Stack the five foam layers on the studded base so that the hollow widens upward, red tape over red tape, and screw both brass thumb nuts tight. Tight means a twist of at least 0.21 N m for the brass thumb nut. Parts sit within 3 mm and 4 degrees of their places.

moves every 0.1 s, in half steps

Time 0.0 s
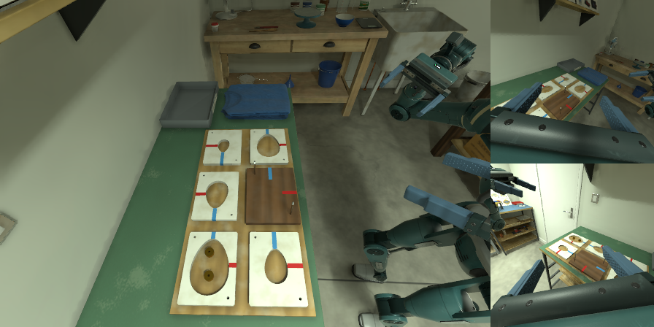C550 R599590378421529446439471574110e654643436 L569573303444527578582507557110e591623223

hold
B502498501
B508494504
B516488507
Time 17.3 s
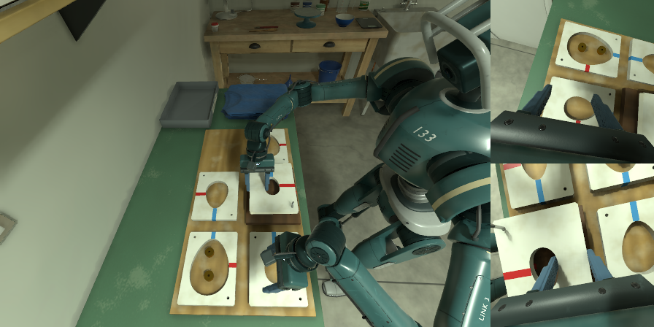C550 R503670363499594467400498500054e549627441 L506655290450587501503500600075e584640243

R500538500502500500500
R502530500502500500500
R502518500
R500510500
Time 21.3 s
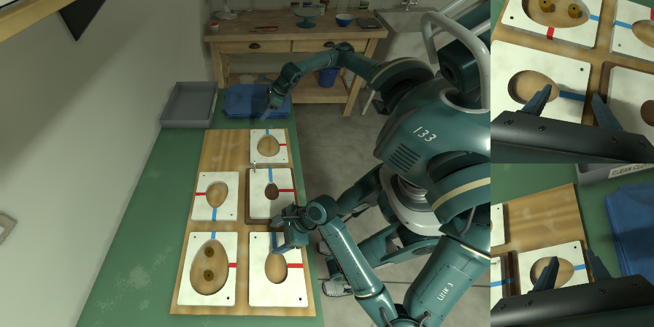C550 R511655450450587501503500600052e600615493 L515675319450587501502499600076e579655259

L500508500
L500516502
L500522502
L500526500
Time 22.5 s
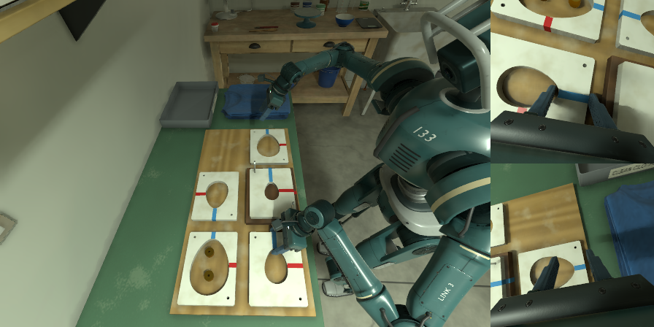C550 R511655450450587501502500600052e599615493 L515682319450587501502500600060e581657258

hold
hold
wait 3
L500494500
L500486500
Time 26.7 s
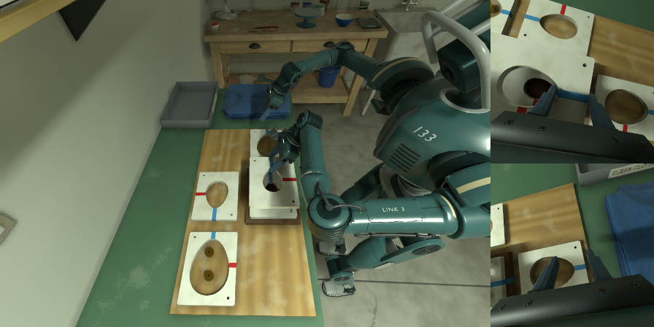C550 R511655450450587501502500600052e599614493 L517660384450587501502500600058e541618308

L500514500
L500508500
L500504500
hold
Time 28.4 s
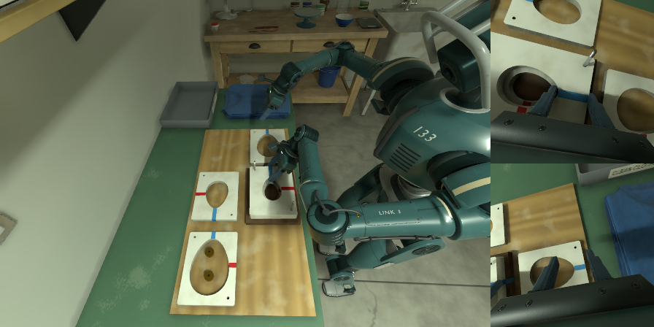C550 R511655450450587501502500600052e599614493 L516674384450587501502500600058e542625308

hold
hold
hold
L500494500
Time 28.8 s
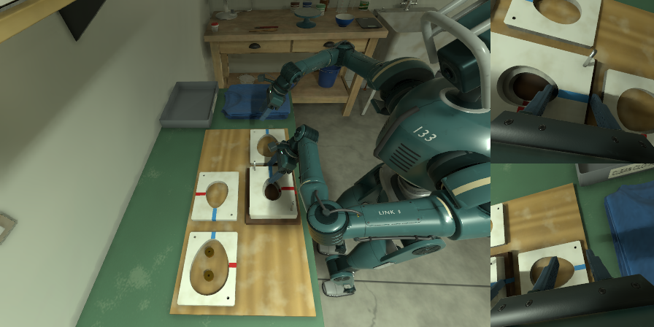C550 R511655450450587501502500600052e599614493 L516674384450587501502500600072e542625308

L500488500
L500474500500504500500
L496464498500508500500
L486456495500520498500
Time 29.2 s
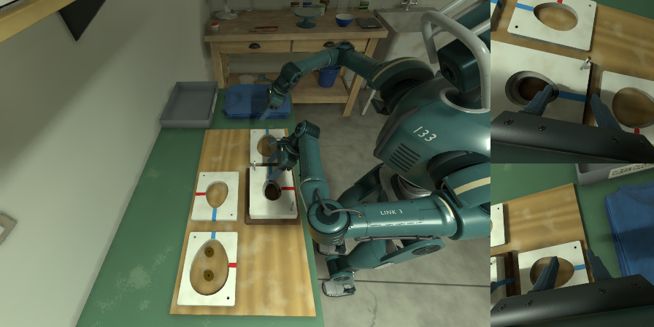C550 R511655450450587501502500600052e599614493 L516668383450587503506500600072e542622307

L476452493498536494482
L462454488496554490500
L451460484497566488500
L441470480496570490500
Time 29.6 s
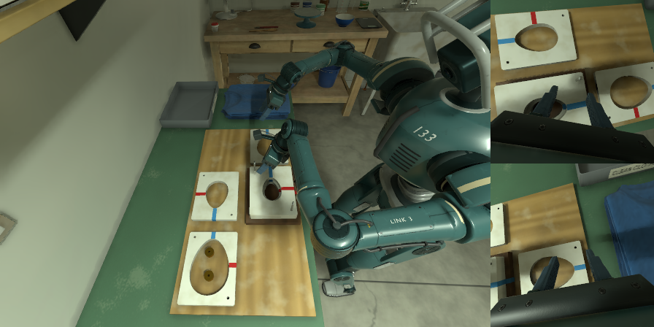C550 R511655450450587501502500600052e599614493 L507658381462590520546500589054e541616297

L435478475494572490500
L433488473492574492500
L433498471492576492500
L435514469490574494500
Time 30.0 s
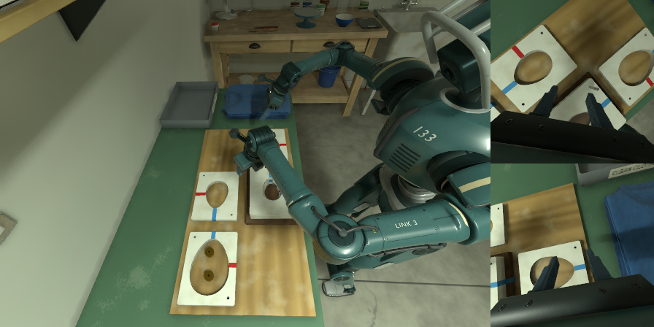C550 R511655450450587501502500600052e600614493 L493657375482594530585500553054e541614294

L439530471490572496500
L447548476490568498500
L457564478492560500500
L471566483492546502500
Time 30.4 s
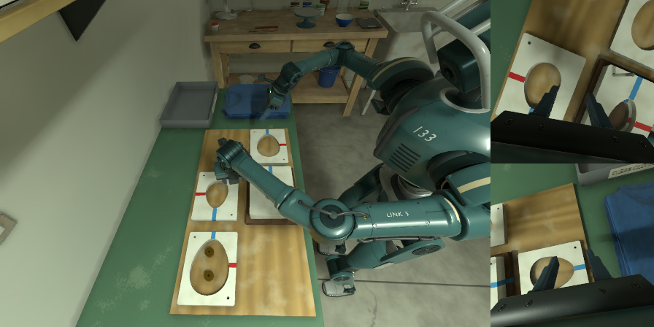C550 R511655450450587501503500600052e599614493 L482668370498596528600500509054e541616304

L482558489494532502500
L492542496496518502500
L498526498
L500512498
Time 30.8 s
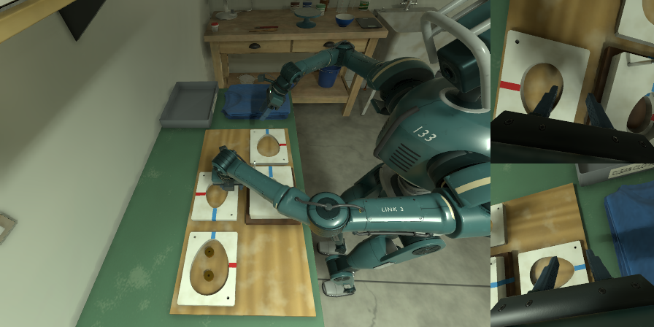C550 R511655450450587501502500600052e599614493 L481675369500597526600501497054e541619310

L500506498500500500500
hold
hold
hold
L500508502
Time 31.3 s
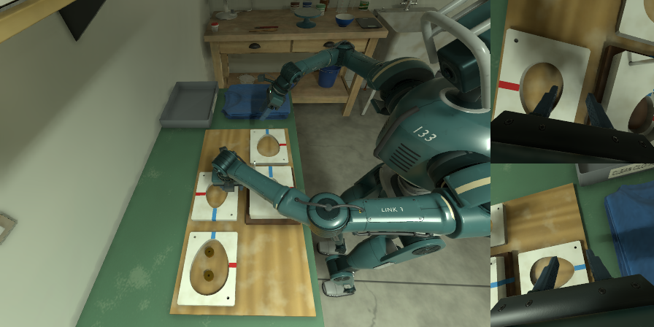C550 R511655450450587501502500600052e599614493 L481676369500596526600501497054e541619310

L500516502
L500524500
L500526500
L500522500
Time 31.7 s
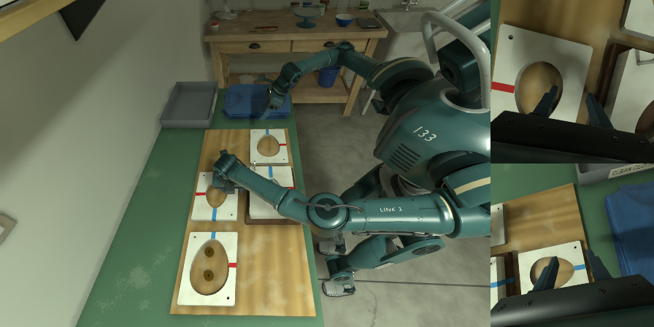C550 R511655450450587501502500600052e599614493 L481680369500597526600500497054e542621311

L500514500
L500508500
hold
hold
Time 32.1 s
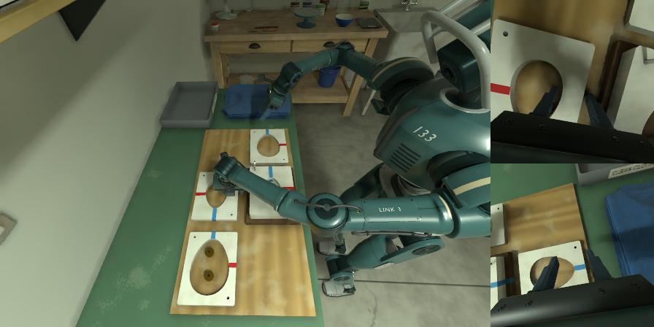C550 R511655450450587501502500600052e599614493 L481682369500597526600501497054e542622311

L500500502500500500473
hold
hold
hold
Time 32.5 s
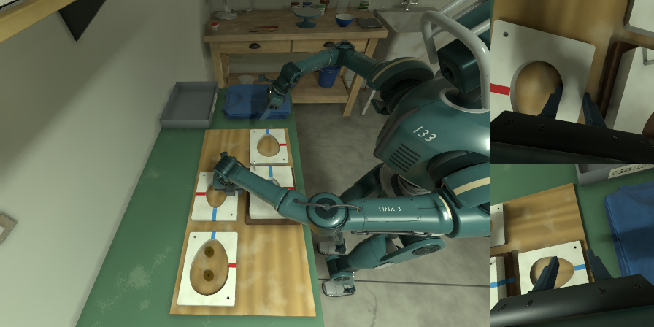C550 R511655450450587501502500600052e599614493 L481683369500596526600501497038e542622312

hold
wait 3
L500494500
L500486500500498500500
L500474504500490500500
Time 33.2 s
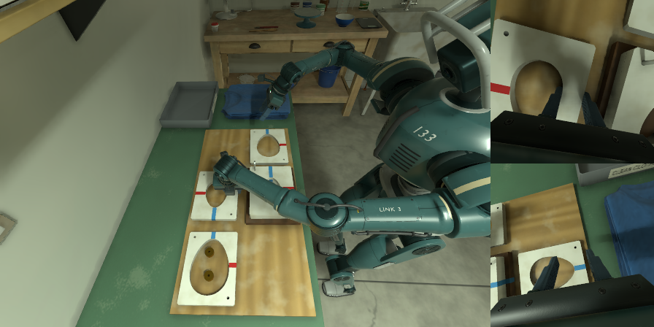C550 R511655450450587501502500600052e599614493 L481681369500597526600501498037e542622311

L502464510500480500500
L505456518500466500500
L507452524500452500500
L509452528500440500500
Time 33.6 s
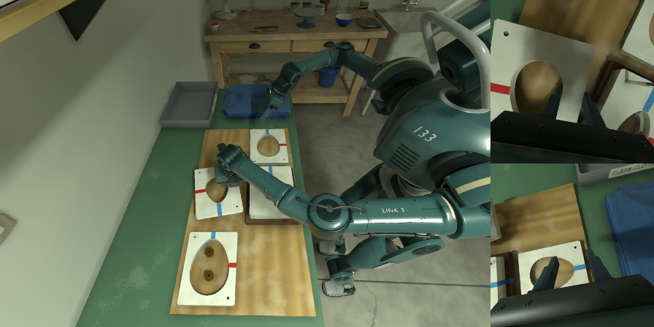C550 R511655450450587501502500600052e599614493 L482672373494596526598501522037e541618308

L511456528500434500500
L513462525500432500500
L513464523500430500500
L511466518500430500500
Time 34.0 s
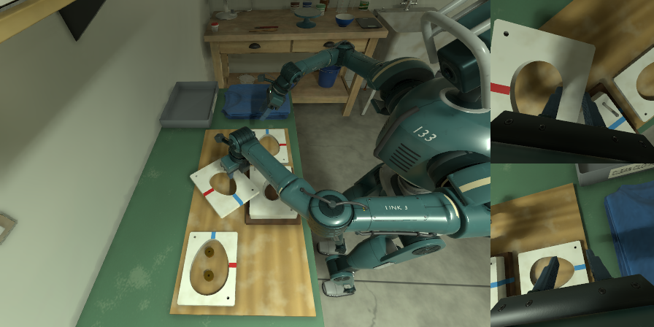C550 R511655450450587501502500600052e599614493 L485664378482596520575500566037e540613308

L511468516500430500500
L511472512498432498500
L510472508498432500500
L508472502500430500500
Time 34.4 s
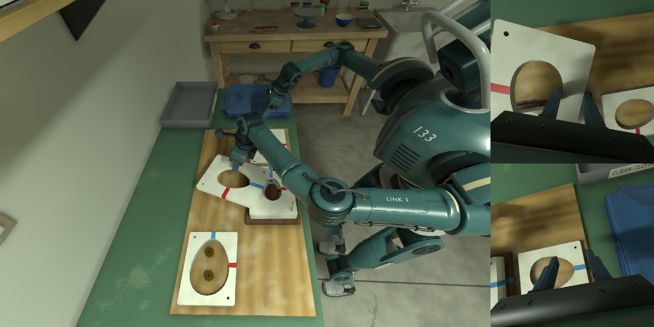C550 R511655450450587501502500600052e599614493 L487657381475597508533501594037e540608313

L508474496500430500500
L510478492500432500500
L510478488500430500500
L513480483500430500500
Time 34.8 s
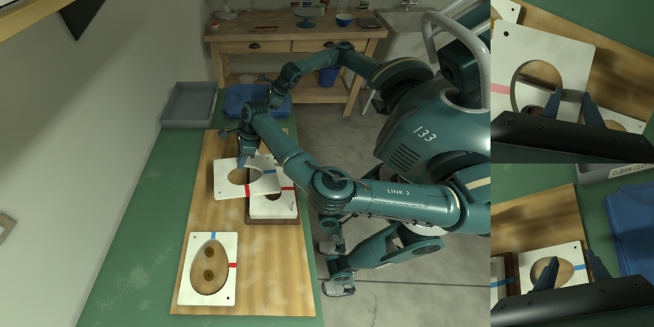C550 R511655450450587501502500600052e599614493 L489652380474597495483500598037e541604317

L515482479498430500500
L517486475498430500500
L519488473500432500500
L523492469500432500500e498506496
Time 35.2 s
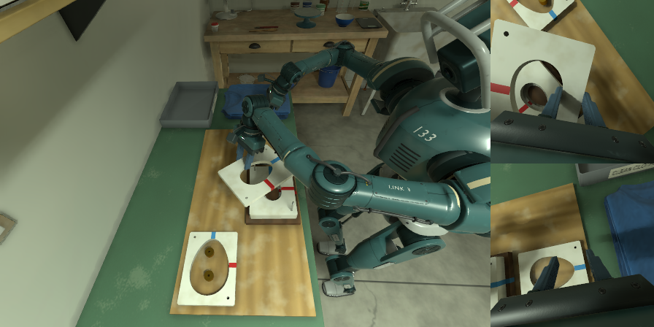C550 R511655450450587501502500600052e599614493 L493649374480597483437500577037e541603319

L525494467500430500500
L525502465500430500500e497500488
L525506465498432500500e499482482
L525514465498436500500e499482476
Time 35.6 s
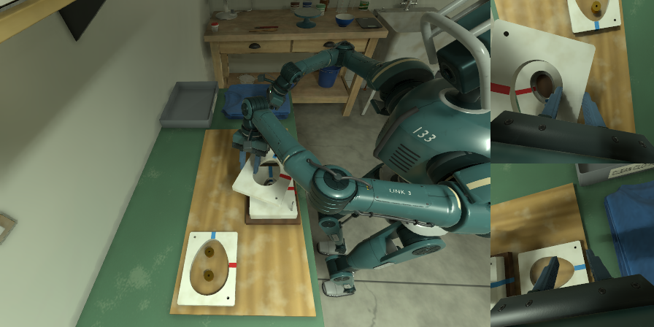C550 R511655450450587501502500600052e599614493 L498649367490596475407500536037e541602316

L523518469500444500500e499480474
L515524475500456500500e499494480
L509522484500470500500
L506520492500484498500
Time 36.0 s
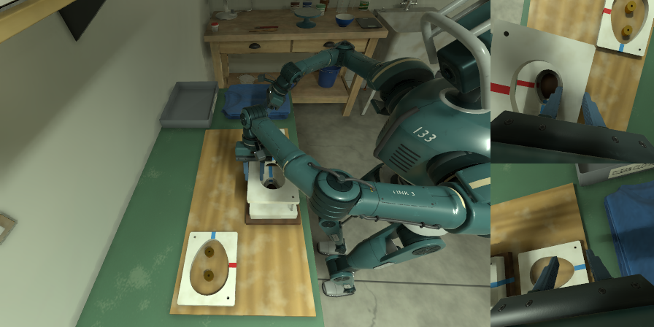C550 R511655450450587501502500600052e599614493 L501653362499596474400500503037e541601312

L502514498
L500510500
L500506502
hold
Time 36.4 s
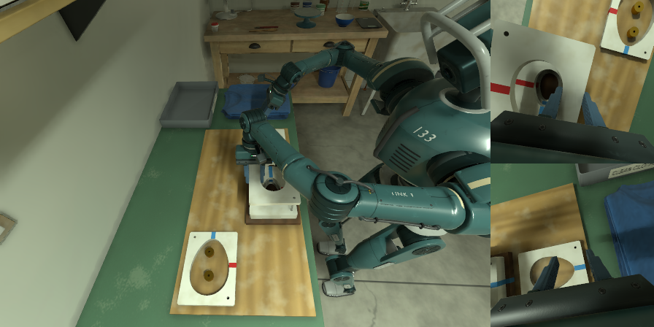C550 R511655450450587501502500600052e599614493 L502656361500596474400500501037e540602311

L500500500
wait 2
L500500500
L500502500
L500504500502500502500
L500506500
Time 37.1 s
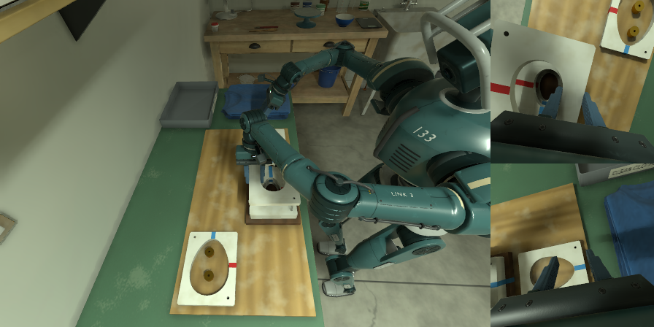C550 R511655450450587501502500600052e599614493 L502656361499597474400500501037e540602311

L500510500
L500514500
L500518500
L502520500
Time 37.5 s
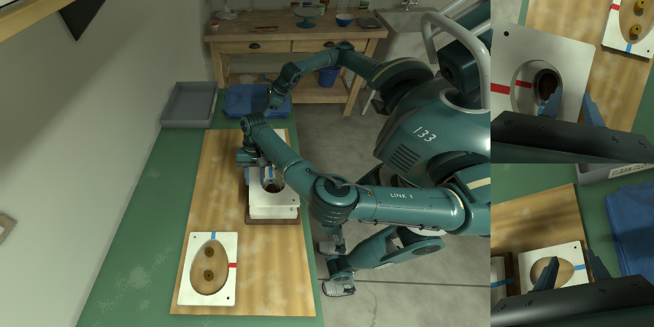C550 R511655450450587501502500600052e599614493 L502659361499597475400499501037e540604311

L502522500
L500520500
L498514500
L498512500
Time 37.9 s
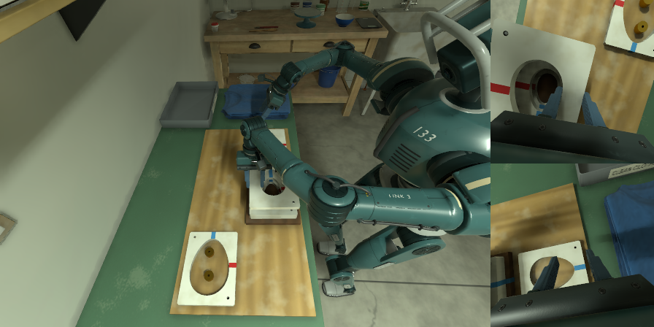C550 R511655450450587501502500600052e599614493 L502662361500596474400501501037e540606311

hold
R500500500
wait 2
L500500500
L500496502504500504500
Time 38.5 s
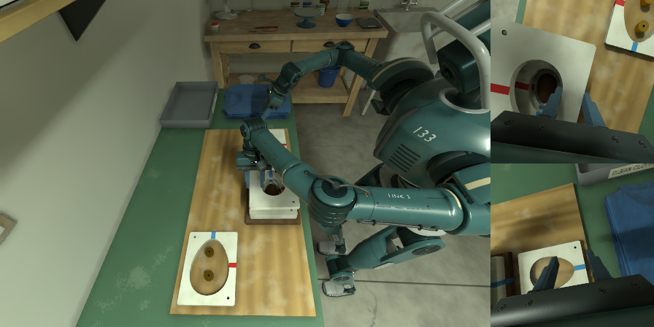C550 R511655450450587501502500600052e600614493 L502663361500596474400501501037e540606311

L500490502506500504500
L498486502506500504500
L498490500
hold
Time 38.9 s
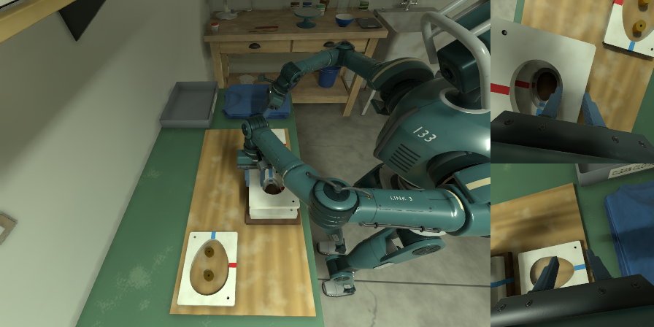C550 R511655450450587501502500600052e600614493 L502661362498597477400498501037e540605309

L500498500
hold
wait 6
L500500500502500500500
L500502500
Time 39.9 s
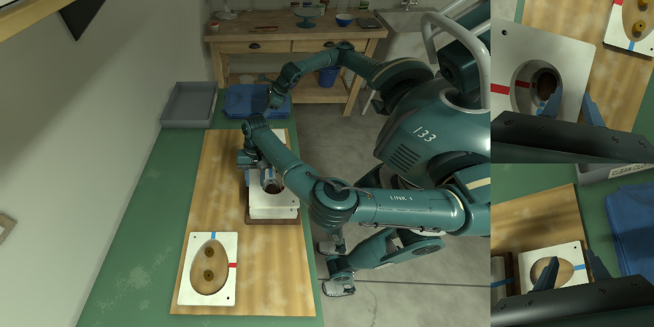C550 R511655450450587501502500600052e600614493 L502660362498597477400498501037e540605309

L500506500
L500510500
L500514500
L500512500
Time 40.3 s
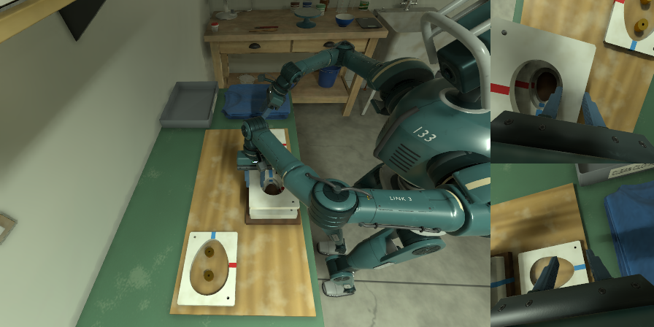C550 R511655450450587501502500600052e600614493 L502662362498597477400498501037e540606309

L500508500
hold
hold
hold
L500506500
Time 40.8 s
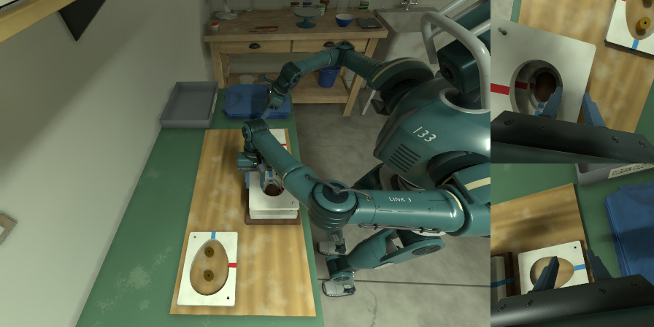C550 R511655450450587501502500600052e600614493 L502663362498597477400498501037e540606309

L500512500
L500522500
L500528500
L502528500
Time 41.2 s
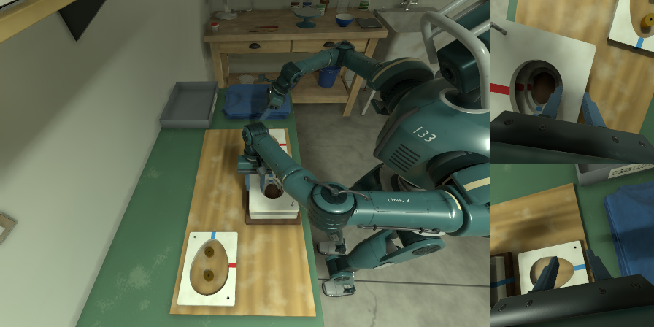C550 R511655450450587501502500600052e600614493 L502668362498597477400498501037e540608309

L500522500
L500514500
L500508500
hold
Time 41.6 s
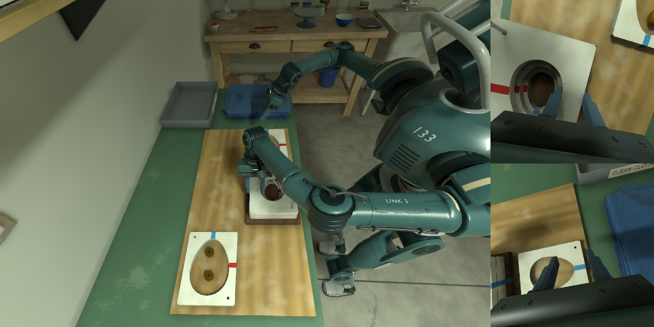C550 R511655450450587501502500600052e600614493 L502671362498597477400498501037e540610309

hold
hold
L500500500500500500514
L500500500500500500513
hold
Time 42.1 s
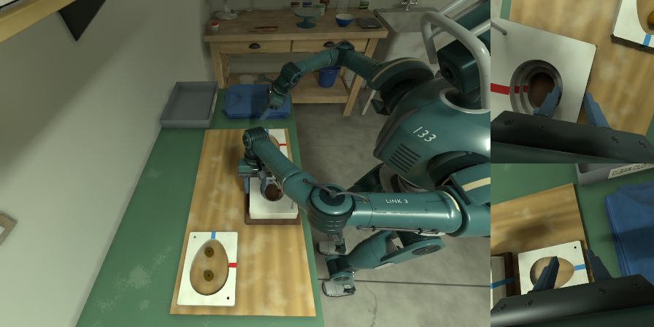C550 R511655450450587501502500600052e600614493 L502671362498597477400498501050e540610309

hold
R502506500 L500496500
R506516500 L500492500
R514534503 L500482500
